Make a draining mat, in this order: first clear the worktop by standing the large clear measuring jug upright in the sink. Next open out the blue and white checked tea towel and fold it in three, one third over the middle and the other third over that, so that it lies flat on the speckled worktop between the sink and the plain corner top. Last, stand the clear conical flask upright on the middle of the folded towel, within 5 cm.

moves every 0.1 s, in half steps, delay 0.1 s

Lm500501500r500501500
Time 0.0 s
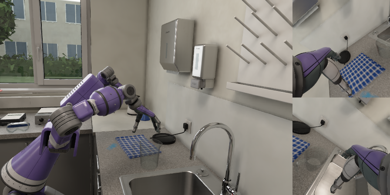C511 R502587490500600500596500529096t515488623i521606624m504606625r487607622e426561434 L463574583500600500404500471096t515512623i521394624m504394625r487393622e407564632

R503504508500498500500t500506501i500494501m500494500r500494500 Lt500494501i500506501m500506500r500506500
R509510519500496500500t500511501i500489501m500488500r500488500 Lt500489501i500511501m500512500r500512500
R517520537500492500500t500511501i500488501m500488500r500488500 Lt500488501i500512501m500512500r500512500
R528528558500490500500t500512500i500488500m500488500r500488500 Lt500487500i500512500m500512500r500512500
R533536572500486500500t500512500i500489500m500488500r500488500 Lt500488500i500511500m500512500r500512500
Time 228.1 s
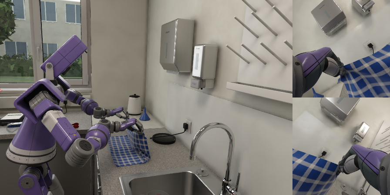C511 R497606538573564522562423518000t513542625i522549625m503548626r488547621e435599448 L468612622574564522439577481000t515459625i522448626m508452626r487453622e358582650

R555476520500500496500e524484524 L530482506500500496500
R557480520 L526482506500500496500
R553490518 L520486505
R551500518 L516492503
R547506517 L514496501
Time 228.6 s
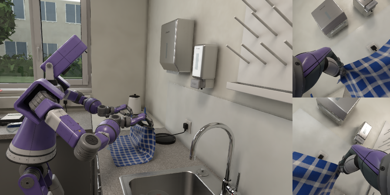C511 R511600543575562522560422518000t513542625i522549625m503548626r488547621e441596455 L475607623576561522441579482000t515459625i522448626m508452626r487453622e362582650

R545506515 L510496501
R533506510 L508496501
R522504508e507496511
R510502505e506494504 L502500500
R504502502500498498500
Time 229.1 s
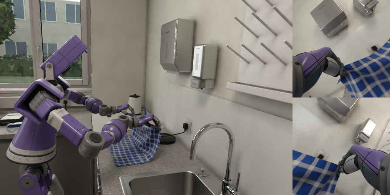C511 R521602546575562522560422517000t513542625i522549625m503548626r488547621e443596460 L477606624576561523441579482000t515459625i522448626m508452626r487453622e364583649

hold
L500500500
hold
hold
hold
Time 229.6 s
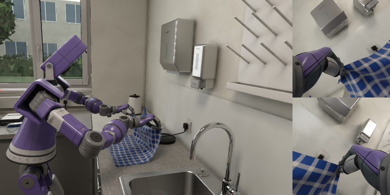C511 R522602547575562523559421518000t513542625i522549625m503548626r488547621e444596460 L478606624576561522441579482000t515459625i522448626m508452626r487453622e364583649

hold
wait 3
R492500497
R484500495 L500502500
R475502488 L498502502
R465504486 L498502502
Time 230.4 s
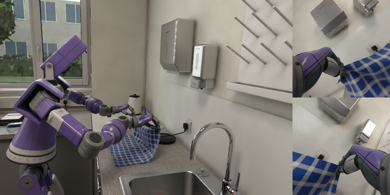C511 R519602546575562523559421518000t513542625i522549625m503548626r488547621e443596459 L478606624576561522441579482000t515459625i522448626m508452626r487453622e364583649

R459506483 L498502502
R457508483 L500504502
R459512483e486506477 L498506504e500494502
R461518487e485506479 L496508502
R463522487e483508481 L494510502
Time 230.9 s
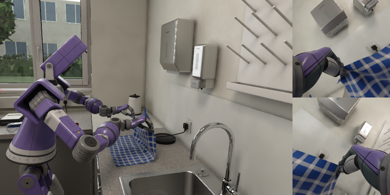C511 R509604542575562523559421518000t513542625i522549625m503548626r488547621e439598453 L477607625576561523441579482000t515459625i522448626m508452626r487453622e364582649

R463524487e483510483 L492514499
R467526488500502502500 L486516497500500502500
R467528490 L480520495
R467526490500500504500 L476520494500500502500
R469530490 L474526492498500504500
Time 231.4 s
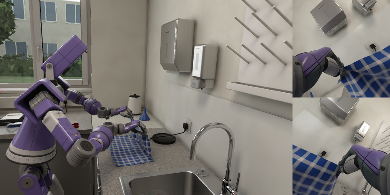C511 R500610539575562522560422517000t513542625i522549625m503548626r488547621e435601449 L474611624575562522441578482000t515459625i522448626m508452626r487453622e362583650

R467530490498500504500 L471526490498500504500
R467528490498500504500 L467526490500500504500
R463526489498500504500 L463526489500500504500
R463528489500500504500e485504487 L463526489498500504500
R463526489500500504500 L463526489498500504500
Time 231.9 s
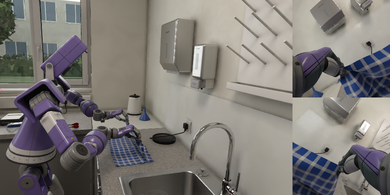C511 R491618536573565521563424519000t513542625i522549625m503548626r488547621e430604446 L465618621573565522438576481000t515459625i522448626m508452626r487453622e358583650

R467524490 L467524490
R474518492500500502500 L474518492500500502500
R482512495500500502500 L482510495
R492506497 L492506497
hold
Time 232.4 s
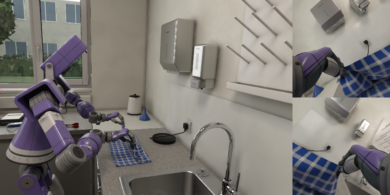C511 R484623534571567521564426519000t513542625i522549625m503548626r488547621e426605443 L458623619572566521437575481000t515459625i522448626m508452626r487453622e354583650

hold
hold
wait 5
R494504500 L494502500
R486508497500500502500 L486508497500500502500
R474514492 L474514494
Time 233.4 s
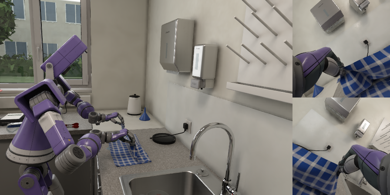C511 R483624534571567521565426519000t513542625i522549625m503548626r488547621e426605443 L457623619572566521436575481000t515459625i522448626m508452626r487453622e353584650

R467518488498500502500 L469520490500500504500
R459524485498500504500 L463524487498500504500
R461524487498500504500 L463526489498500504500
R463528487498500504500e485502489 L465528490498500504500
R465530490500500504500 L469530490500500504500
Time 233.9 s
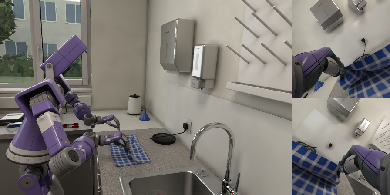C511 R474629531569570520567428520000t513542624i522549625m503548626r488547621e421607440 L449629616569569520434572480000t515459625i522448626m508452626r487453622e350583650

R467530490500500504500 L470532492500500504500e496502500
R471532490498500506500 L472534492498500506500
R475532490 L476532494
R480528493500500504500 L480528495500500504500
R482528495 L486528495
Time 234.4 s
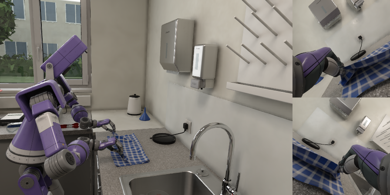C511 R466637528566572520569431520000t513542624i522549625m503548626r488547621e417608438 L442638614567572520432570479000t515459625i522448626m508452626r487453622e348585649

R488524495 L490524495500500502500
R492518495498500502500 L492520497
R494512498 L494512500498500502500
L496506500
hold
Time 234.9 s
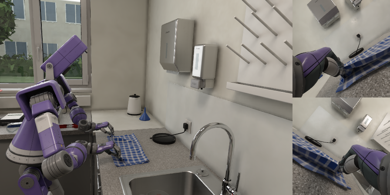C511 R463642527565573519570432521000t513542624i522549625m503548626r488547621e415610438 L439642614566573519430569479000t515459625i522448626m508452626r487453622e347587649

hold
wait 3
R502500500t506531485i497483492m501490495r500501500 L502498500t504468484i497519491m497510494
R504498500t504516493i498495497m501500498r499508501 L504498500t502483492i499508496m496500498r500492501
R506496500t503493499i499512501m501514500r498516501 L504498502t500506499i499490500m497487500r499483501
R506496500t503480500i500520501m501521500r499520501 L504496502t500519500i500481500m498478500r500481500
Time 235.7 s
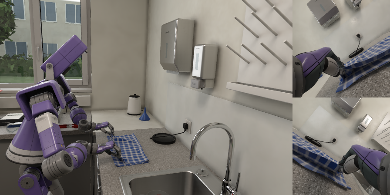C511 R464642527565573519570432521000t512544624i521551625m503550625r487552622e415610438 L440642614566573519430568479000t515458624i523447626m505449626r487448622e347587649

R504496500t502476500i500521499m501518499r501516500 L506496502t500523500i498480499m500480499r501483500
R504496498t501483501i500514499m501512500r501510499 L506496502t500515500i499488499r501490499
R506494498t500494500i500505499m501505500r501505499 L506496502t500505500i499497500m500496500
R506494500t500500501 L506494502
R506496500t500501500 L506494500i500501500
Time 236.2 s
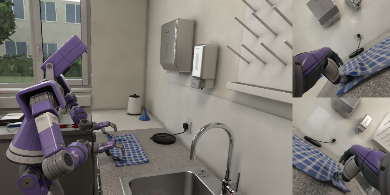C511 R465640527565573519570432521037t515520624i521573625m504572625r487572621e415609437 L441641614566573519430568479036t515479624i521427625m504427625r488428621e348586649

R506496498t500501500 L504496502m500501500
R505498492 L500498504
R503500488 L496498506
R501502482 L492500505
R501502480e501482484 L490502505
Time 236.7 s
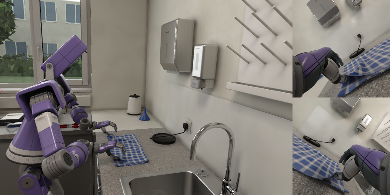C511 R466640525565573519570432521036t515521624i521572625m504572625r488573621e416608436 L441640615566573519430568479035t515478624i521428625m504428625r488428621e348585649

R501502482 L492502505
R501502486 L494500506
R501504492
L498500502
R500500500
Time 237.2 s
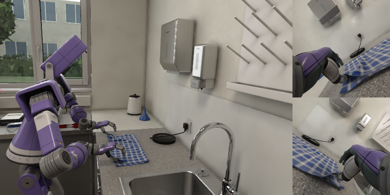C511 R466640522565573519570432521036t515521624i521572625m504572625r488573621e415605433 L439641616566573519430568479035t515478624i521428625m504428625r488428621e346584649

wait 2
L500502500t500497500i500502500m500503500r500502500
L502504500t500495500i500504500m500505500r500505500
L502504498i500504500m500505500
L502504498t500496500i500504500m500505500r500505500
L500504500t500496500i500504500m500505500r500504500
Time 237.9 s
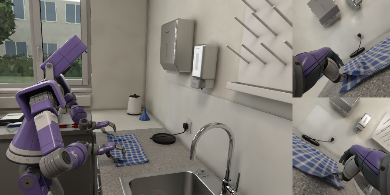C511 R466640522565573519570432521036t515521624i521572625m504572625r488573621e415605433 L439641616566573519430568479027t515474624i521432625m504433625r488432621e346585649

L498504500t500496500i500504500m500505500r500504500
L496504500t500496500i500505500m500505500r500504500
L494504498t500496500i500505500m500505500r500505500
L494504498t500496500i500505500m500505500r500505500
L494504498t499496500i500505500m500505500r500505500
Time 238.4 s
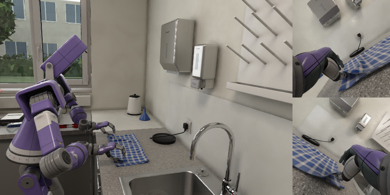C511 R466640522565573519570432521036t515521624i521572625m504572625r488573621e415605433 L439642616566573519430568479014t516468624i521439625m504441625r488438621e346585649

L496502500t499496500i500505500m500505500r500505500
L496502500t500496500i500505500m500505500r500505500
L496502500t500495500i500505500m500505500r500505500
L496504500t500495500i500505500m500506500r500505500
L496502500t500495500i500506499m500505500r500505500
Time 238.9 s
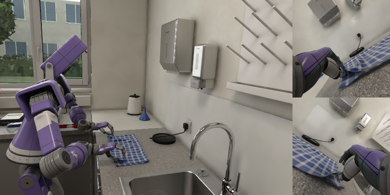C511 R466640522565573519570432521036t515521624i521572625m504572625r488573621e415605433 L438643616566573519430568479000t515462624i521446626m504448626r488446622e346585649

Lt500493499i500507498r500505500
Lt500494499i500503499m500503498
Lt501488496i499507498m500505497
Lt501480492i499511495m501507496
Lt502475489i498515494m501508496
hold
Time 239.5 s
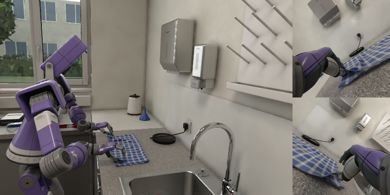C511 R466640522565573519570432521036t515521624i521572625m504572625r488573621e415605433 L437643616566573519430568479000t516460625i521449626m504453625r488453622e346585649

Lt502476490
hold
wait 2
L494500498
L486500495
L480500495
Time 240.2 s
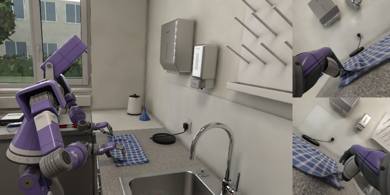C511 R466640522565573519570432521036t515521624i521572625m504572625r488573621e415605433 L436643615566573519430568479000t514459625i517448626m504454625r488453622e345585649

L480498495
L484498495
L486500495
hold
hold
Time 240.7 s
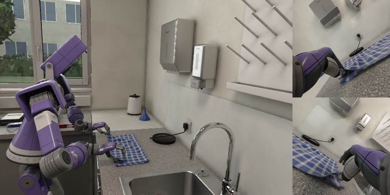C511 R466640522565573519570432521036t515521624i521572625m504572625r488573621e415605433 L432643614566573519430568479000t514459625i517448626m504454625r488453622e344584649

L500500500
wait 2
Rt500498500i500502500m500502500r500502500 L502498500
R498500498 Lt502486494i503509496m500499499r499494501
R496500498m500502500r500502500 L504496500t501505499i504493500m500486501r499481502
R496500498 L504494502t500519500i503480500m500475501r500475500
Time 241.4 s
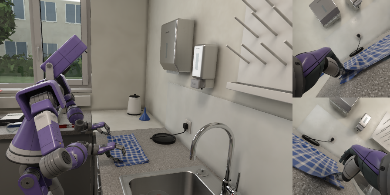C511 R466640521565573519570432521039t515520624i521574625m504574625r488574621e415605433 L432643614566573519430568479000t516459624i519448626m504452625r487449622e343584649

R496500498 L506494502t499523500i501479499m500479500r500482500
R494500496 L506496502i500484499m500485499r501491499
L506496500t500507500i500494500m500493500r501496499
R494500498 L504494500
R492500497
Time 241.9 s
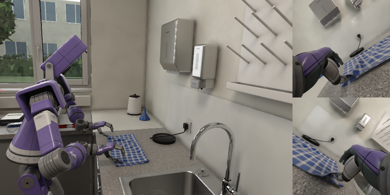C511 R465640521565573519570432521040t515520624i521574625m504574625r488575621e415604432 L434641614566573519430568479041t515481624i521425625m504426625r488426622e344584649

R488500493 L496496502
R483498491 L486498499
R477498488 L478498496
R477496486 L478496496
R483490485500500502500 L484488501500500502500
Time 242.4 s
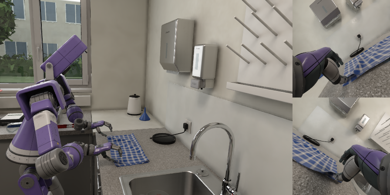C511 R461640519565573519570432521040t515520624i521574625m504574625r488575621e413604431 L431641614566573519430568479041t515481624i521425626m504425625r488426622e342583650

R499478482500500506500 L493476508500500504500
R513468479497500508500 L505466516497500508500
R528464478497502510500 L512462523497502510500
R538464479497506510500 L518462525497504512500
R544464477497508512500 L522464528497504512500
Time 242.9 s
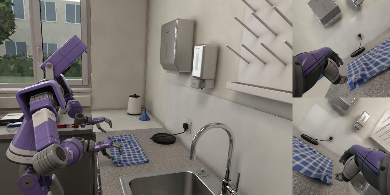C511 R463633513561578517575437521040t515520624i521574625m504574625r488575621e413597426 L431634618561577518426564478041t515481624i521425626m504425625r488426622e340575651

R546466477497510512500 L524466530497506512500
R541470481497510510500 L522472526497506510500
R533478486497508508500e520478499 L517478519497504508500
R519486491 L509486511
hold
